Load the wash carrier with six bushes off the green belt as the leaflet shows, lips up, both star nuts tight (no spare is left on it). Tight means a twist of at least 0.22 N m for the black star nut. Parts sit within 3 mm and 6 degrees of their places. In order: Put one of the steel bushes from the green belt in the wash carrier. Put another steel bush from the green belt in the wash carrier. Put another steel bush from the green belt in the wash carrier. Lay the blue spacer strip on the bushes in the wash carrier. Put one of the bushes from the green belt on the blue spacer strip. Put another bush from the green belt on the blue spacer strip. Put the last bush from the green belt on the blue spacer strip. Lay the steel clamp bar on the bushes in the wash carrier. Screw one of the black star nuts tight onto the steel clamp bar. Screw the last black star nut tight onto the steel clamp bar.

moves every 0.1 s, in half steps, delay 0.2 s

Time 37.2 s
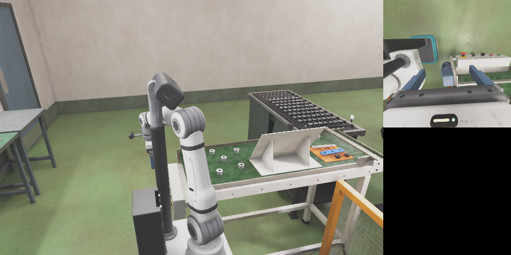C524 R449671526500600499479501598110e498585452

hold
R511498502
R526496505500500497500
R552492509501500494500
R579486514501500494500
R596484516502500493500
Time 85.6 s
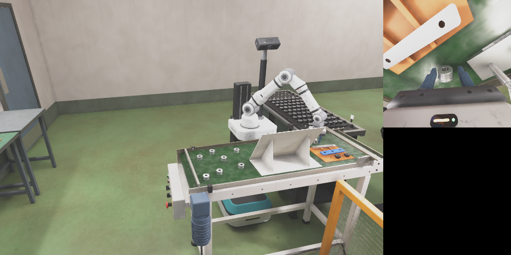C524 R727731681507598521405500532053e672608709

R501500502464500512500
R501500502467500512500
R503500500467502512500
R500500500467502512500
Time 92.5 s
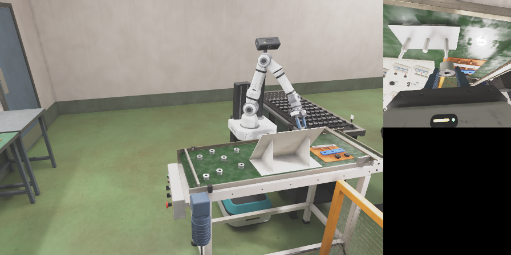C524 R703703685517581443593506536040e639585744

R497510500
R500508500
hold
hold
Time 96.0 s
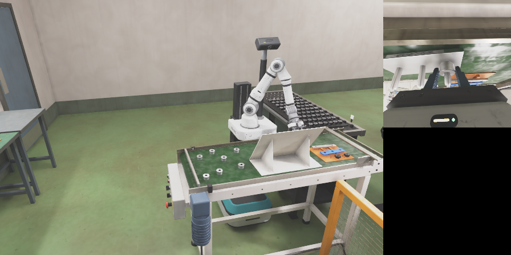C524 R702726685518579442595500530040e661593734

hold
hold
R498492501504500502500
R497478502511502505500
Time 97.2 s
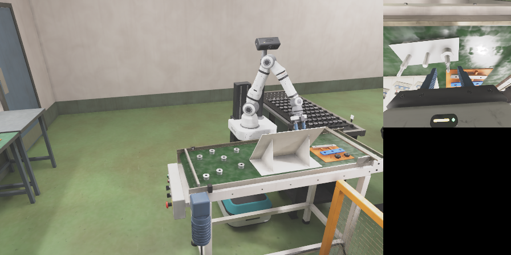C524 R701712685511592462596501529051e645587738

R463470490523498508513
R433486483523500508500
R409498475523500508500
R397504471523500508500
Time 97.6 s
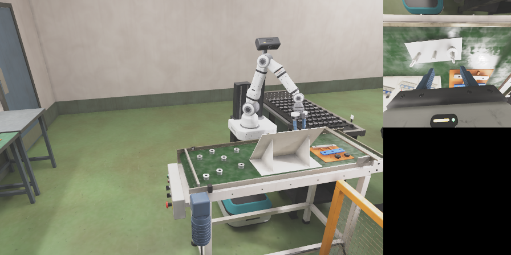C524 R696704683506598479596500529065e638585739

R395504473520500507500
R395506473518500507500
R395508473512500506504
R395512475506500505500
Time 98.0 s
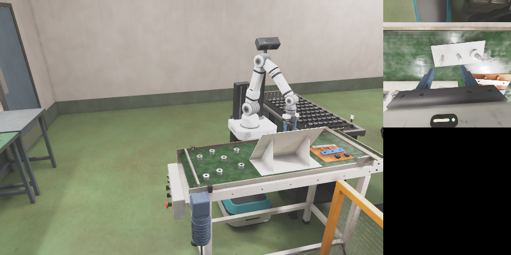C524 R674705678502600496596499529065e632585737

R395514478
R395514475500498503497
R393516477
R393516477
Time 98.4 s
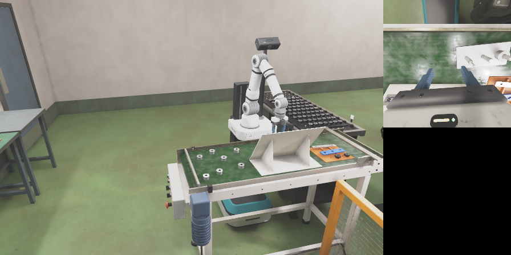C524 R651707672501600501596499529069e627584735

R395516478
R395516478
R395516478
R395516478
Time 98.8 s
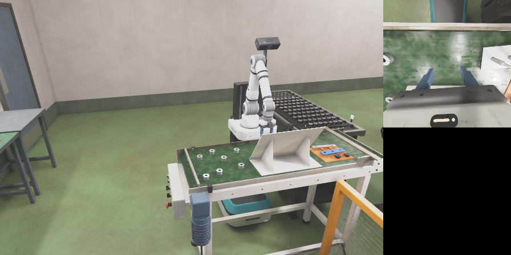C524 R629710668501600501596499530066e623585732

R395516478
R393516477
R393516477
R395516478
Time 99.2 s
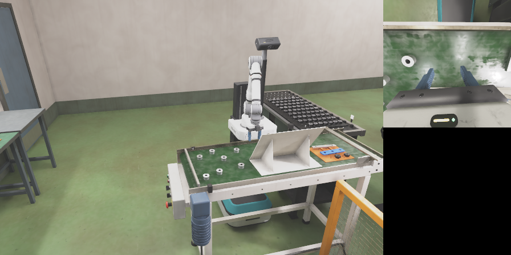C524 R606714663501600500596499530066e617586726

R400514479
R414512481
R429512485
R453508490
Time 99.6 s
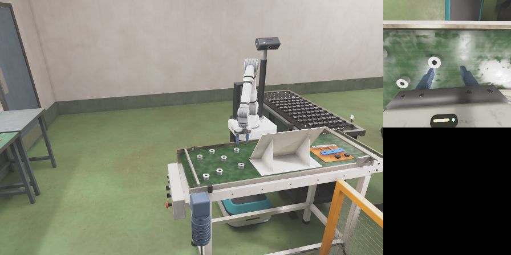C524 R584717658501600500596499530066e608589718

R471504494500500503500
hold
hold
hold
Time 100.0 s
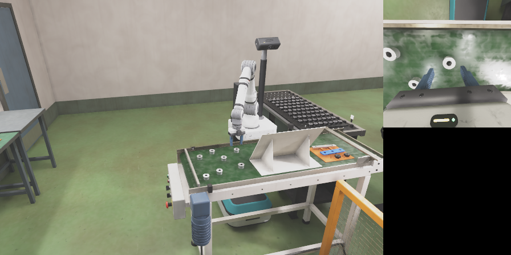C524 R575718656500600500595500530066e603592714

R500500500
hold
R504512502
R509528506500500500491
R509542506
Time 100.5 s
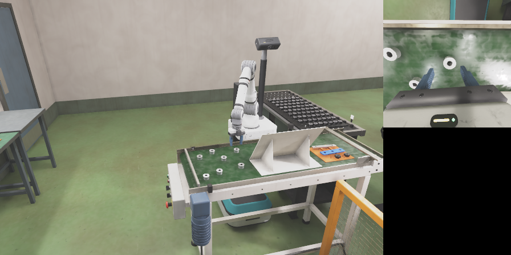C524 R575718656500600500595500530066e603592714

R505550504
R502548503
R501536502
R500518500
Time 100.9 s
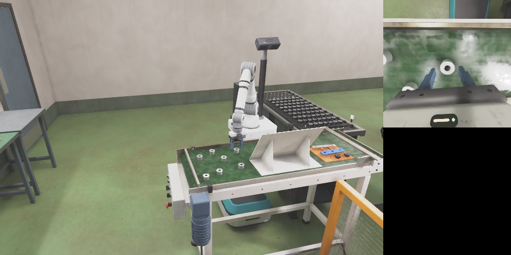C524 R577727657500600500596500530057e601594709

R500506500
hold
hold
R500500500500500500470
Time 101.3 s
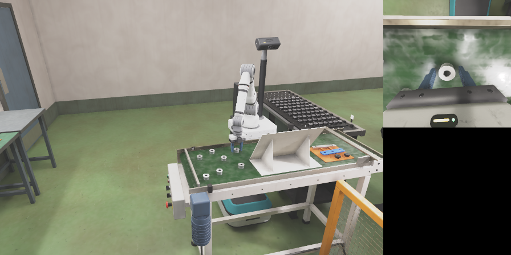C524 R577732657500600500595500530057e599597706

hold
hold
R500498500
hold
hold
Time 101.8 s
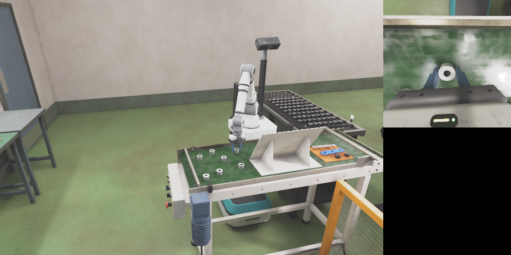C524 R577732657500600500595500530040e599597706

R500494500
R500480500
R503460500
R515440504
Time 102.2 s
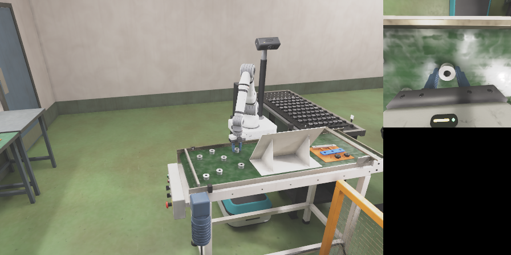C524 R577731657500600500595500530040e599596706

R534432510
R566448516
R591468520
R601480523
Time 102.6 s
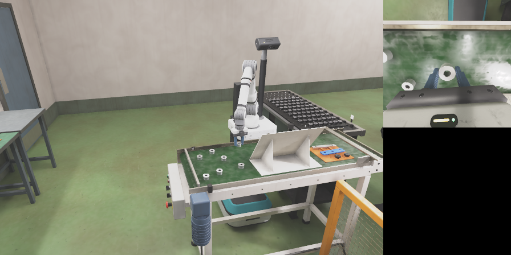C524 R582719658499600500596501530040e605591715

R603480526
R605480525
R605480525
R605480525
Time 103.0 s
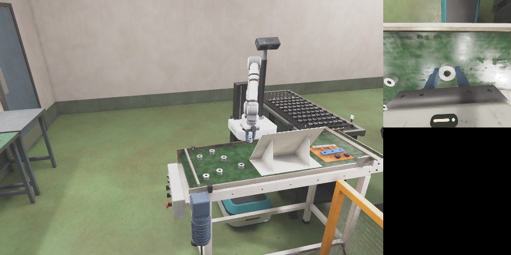C524 R604714663499600500596501530040e615587724

R605480525500500497500
R605480525
R604482523
R604482523
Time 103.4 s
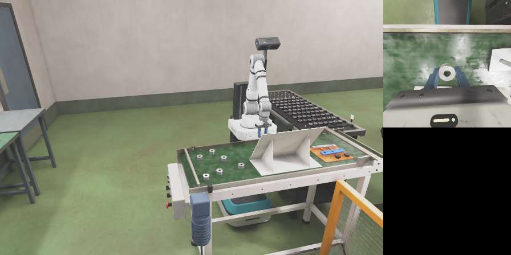C524 R627710669499600500596501530040e621585733

R605484525
R607490523
R607494523
R607496523
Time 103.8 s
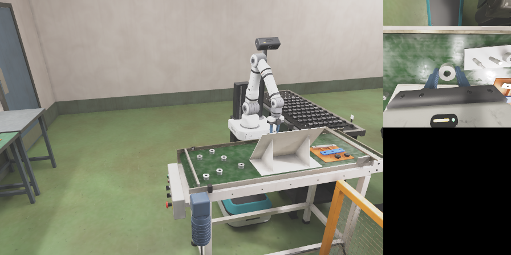C524 R649706674499600500596501530040e625584738

R607498523
R607500523
R601504523
R577514518
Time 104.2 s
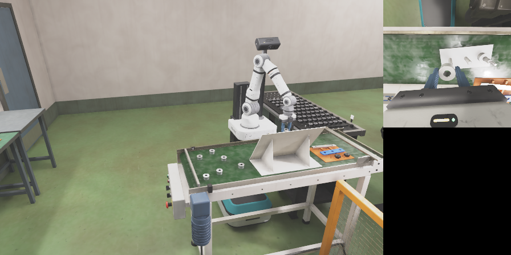C524 R672705679499600500596501530040e631585736

R550522510
R524524505
R508522501500500497500
R500512500
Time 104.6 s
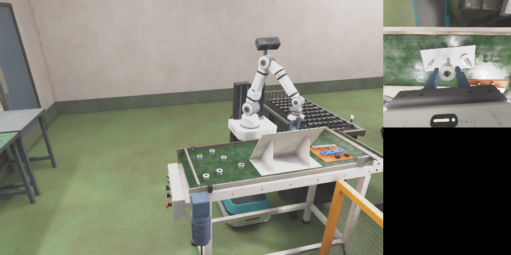C524 R687709682499600500596501530040e639587732

hold
hold
hold
hold
R500512500
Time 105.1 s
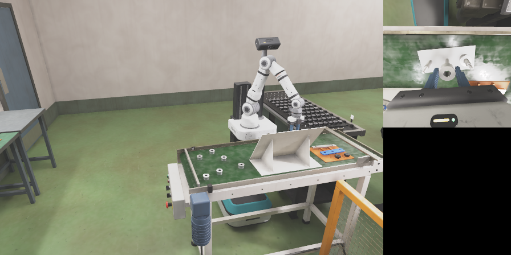C524 R687711682500600500596500530040e641587731

R501524502
R501528502
R500528500
R498534501
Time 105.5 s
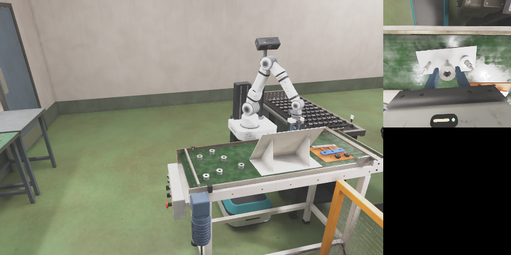C524 R687715682500600500596500530040e642588729

R500540500
R500542500
R500538500
R498528501
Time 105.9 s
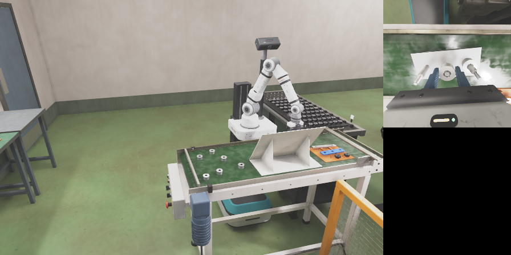C524 R687723682500600500596500530040e647590725

R498518501
hold
hold
hold
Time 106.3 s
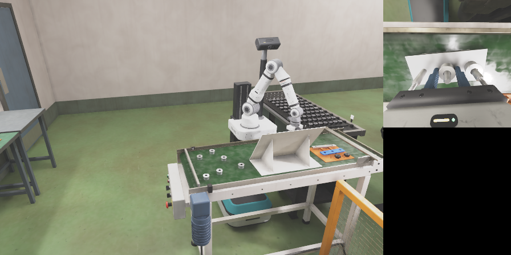C524 R687728682500600500596500530040e650593721

R500502500500500500514
R500502500500500500511
hold
hold
R500490500
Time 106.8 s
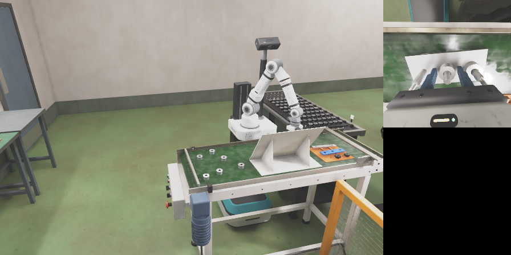C524 R687729682500600500596500530051e651593720

R500472500
R500450500
R498428501
R496418501
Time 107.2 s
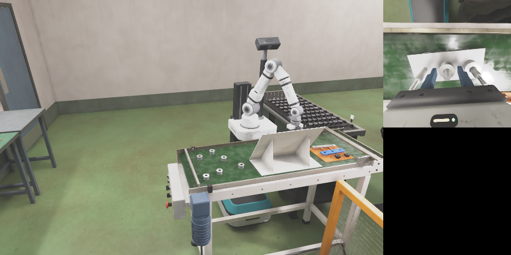C524 R687725682500600500596500530051e649592722

R492420499
R472438489501500502509
R441466477
R415488466500500500515
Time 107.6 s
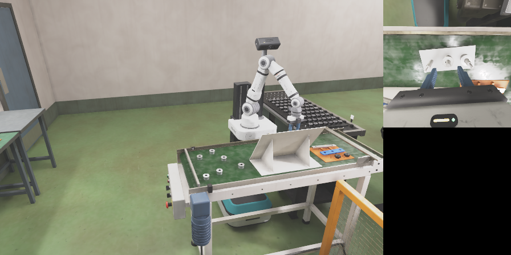C524 R685708682500600500595500530051e640587732

R403498462
R402500461
R403502462
R400504462
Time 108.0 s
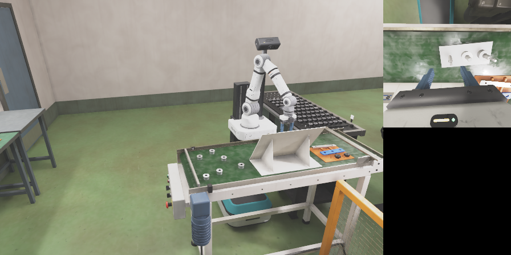C524 R667705675501600500596499530066e632585735

R400508462500500503500
R400510462
R402512461
R400512459
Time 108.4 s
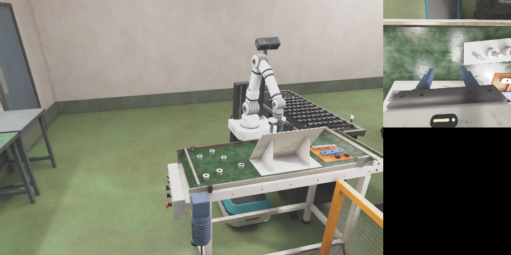C524 R646706667501600501596499530066e626585733

R399512460
R400514462
R402514461
R402514461
